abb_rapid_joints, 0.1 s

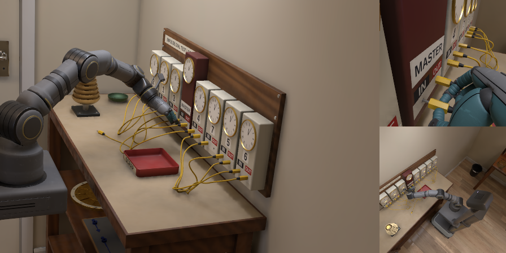R joints -32 55 9 59 118 -77 -17, 611 213 101, 63 -1 -78, -2 -100 0, 1, tips 15 29 90, 16 47 91, 6 38 53. Torso joints 533. Base. Camera -154 -1543 760, 40 86 -33, 92 -39 9
MoveAbsJ [-32.1,54.7,9.3,58.6,118.3,-77.3,-17.3], vmax, fine, tool0;
g_MoveTo 0.9;
Set_thumb [14.7,29.2,90.0];
Set_index [15.5,47.2,90.9];
Set_middle [5.6,38.1,52.6];
Set_torso [532.9];
Set_base [0.0,0.0,0.0];

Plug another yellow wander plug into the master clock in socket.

MoveAbsJ [-32.4,57.8,9.3,52.9,118.9,-79.9,-18.6], vmax, fine, tool0;
g_MoveTo 0.0;
Set_thumb [18.7,48.2,77.5];
Set_index [19.5,29.7,78.4];
Set_middle [5.6,38.1,52.1];
Set_base [0.0,-0.1,0.0];
